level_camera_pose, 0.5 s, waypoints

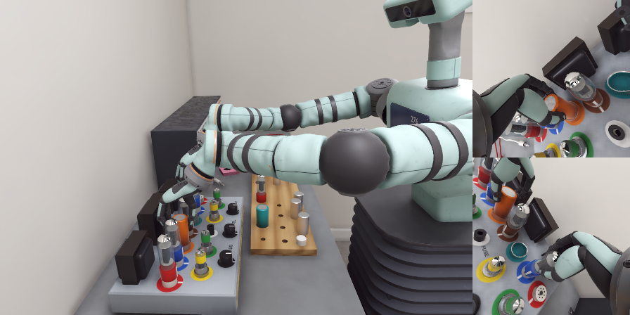R -132 354 751, 0 100 -2, -94 -1 -34, 21, tips 12 22 104, 19 55 105, 4 55 105. L -143 371 585, -1 100 0, 99 1 13, 28, tips 13 -16 105, 18 -56 105, 3 -55 105. Base. Camera 494, -1 35 94, 100 3 0
R467589438500600498406499466021t500500500i500500500m500500500 L464593396499600500599501513028t500500500i500500500m500500500 B500500500

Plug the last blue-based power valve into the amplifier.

R467592438500600498406500466006t503526490i499482494m500491497 L464593396499600500599500513013t501481496i499513496m500506498
